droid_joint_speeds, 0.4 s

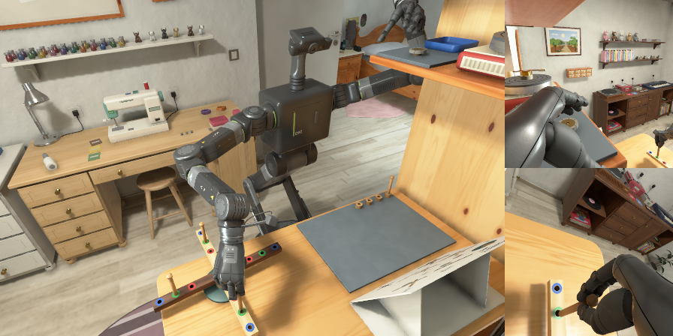R joints 80 73 -74 80 59 -66 45, 535 -565 170, 0 -2 -100, 83 -55 1, 2, tips 15 36 124, 24 51 125, 6 56 125, -10 43 56, -22 42 51. L joints 118 43 -35 100 98 -85 66, 333 113 680, 14 -74 -65, -88 21 -43, 96, tips 15 12 123, 21 -106 124, 4 -106 125, -13 -107 122, -28 -104 102. Torso joints 289. Base. Camera 968 -710 848, -75 37 -55, 48 88 -7

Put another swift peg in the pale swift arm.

[0.00, 0.00, 0.00, 0.02, -0.01, -0.01, 0.02, 1.00, -0.002, 0.001, -0.001, 0.000, 0.000, 0.000, 0.000, -0.003, -0.002, 0.000, 0.000, 0.000, 0.000, 0.000, 0.000, 0.00, 0.00, 0.00, 0.00, 0.00, 0.00, 0.00, 0.00, 0.000, 0.000, 0.000, 0.000, 0.000, 0.000, 0.000, 0.000, 0.000, 0.000, 0.000, 0.000, 0.000, 0.000, 0.000, 0.000, 0.000, 0.000, 0.000]
